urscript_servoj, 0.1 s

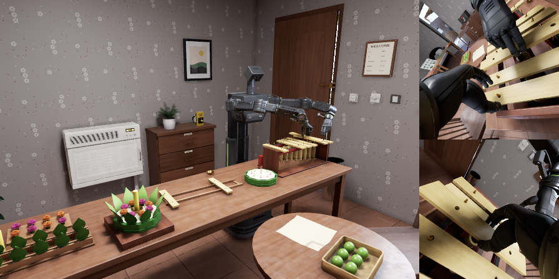R joints 96 0 -108 63 129 -48 -43, 529 146 993, -2 0 -100, -2 100 0, 35, tips 13 15 104, 20 63 105, 5 63 105, -8 36 47, -18 35 42. L joints 87 50 -90 71 117 -63 -52, 605 259 1006, 0 0 -100, -42 91 0, 41, tips 13 -13 105, 20 -66 105, 5 -66 105, -8 -34 55, -18 -33 50. Torso joints 747. Base. Camera 1797 -1518 1488, -82 52 -25, 54 84 -1
servoj([1.6779, 0.0071, -1.8822, 1.1048, 2.2542, -0.8305, -0.7532]) # right
rq_move(144) # right
set_thumb([0.013, 0.015, 0.104]) # right
set_index([0.020, 0.063, 0.105]) # right
set_middle([0.005, 0.063, 0.105]) # right
set_ring([-0.008, 0.036, 0.047]) # right
set_little([-0.018, 0.035, 0.042]) # right
servoj([1.5254, 0.8743, -1.5658, 1.2356, 2.0455, -1.0922, -0.9145]) # left
rq_move(126) # left
set_thumb([0.013, -0.013, 0.105]) # left
set_index([0.020, -0.066, 0.105]) # left
set_middle([0.005, -0.066, 0.105]) # left
set_ring([-0.008, -0.034, 0.055]) # left
set_little([-0.018, -0.033, 0.050]) # left
set_torso([0.747])
set_base([0.000, 0.000, 0.0000])

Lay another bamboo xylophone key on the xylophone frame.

servoj([1.6831, 0.0119, -1.8877, 1.1212, 2.2449, -0.8149, -0.7473]) # right
rq_move(191) # right
set_thumb([0.014, 0.031, 0.102]) # right
set_index([0.020, 0.056, 0.104]) # right
set_middle([0.005, 0.056, 0.103]) # right
set_ring([-0.009, 0.036, 0.047]) # right
servoj([1.5246, 0.8727, -1.5653, 1.2338, 2.0465, -1.0927, -0.9149]) # left
rq_move(125) # left
set_middle([0.005, -0.067, 0.105]) # left
set_little([-0.018, -0.033, 0.049]) # left
set_base([0.000, 0.000, 0.0001])
